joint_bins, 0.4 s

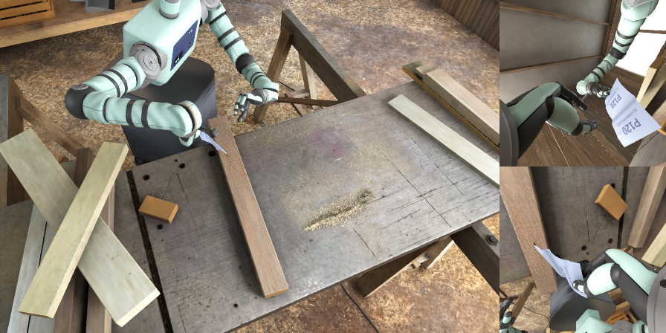R joints 59 114 -36 101 -85 125 -101, 413 -378 202, -1 86 -52, -43 -47 -77, 0, tips 13 34 103, 14 44 104, 5 38 53. L joints 64 0 -31 77 136 -51 -78, 480 -236 163, -3 -96 -28, 21 26 -94, 13, tips 13 -21 105, 13 -58 105, 5 -36 62. Torso joints 112. Camera 828 -969 1002, -22 54 -81, 92 39 0

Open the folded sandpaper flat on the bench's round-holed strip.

107 149 110 86 118 146 91 0 128 128 128 128 128 128 128 128 128 128 128 128 128 128 128 128 43 128 128 128 128 128 128 128 128 128 128
